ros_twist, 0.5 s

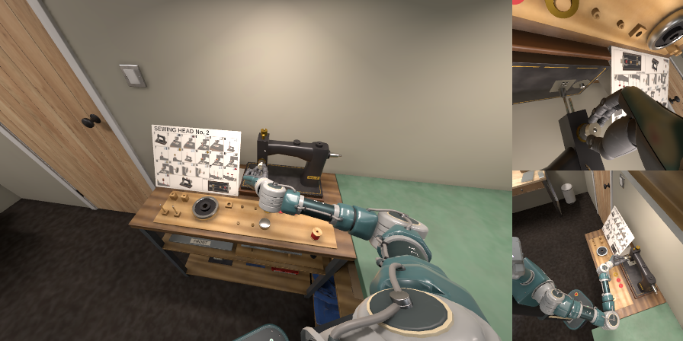R 604 -231 173, 86 -52 3, 39 61 -69, 16, tips 14 29 124, 24 58 125, 7 61 125, -10 43 56, -22 42 51. Base. Head -21 44. Camera 129 -33 654, 68 -25 -69, -35 -94 0

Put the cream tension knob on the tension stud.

twist: {linear: {x: 0.003, y: 0.003, z: 0.006}, angular: {x: 1.40, y: -0.78, z: 0.07}}
gripper: {position: 0.001}
thumb: {thumb_x: 0.002, thumb_y: -0.001, thumb_z: -0.001}
index: {index_x: 0.000, index_y: 0.000, index_z: 0.000}
middle: {middle_x: 0.000, middle_y: 0.000, middle_z: 0.000}
ring: {ring_x: 0.000, ring_y: 0.000, ring_z: 0.000}
little: {little_x: 0.000, little_y: 0.000, little_z: 0.000}
cmd_vel: {linear: {x: 0.000, y: 0.000}, angular: {z: 0.000}}
head: {pan: 0.00, tilt: 0.00}
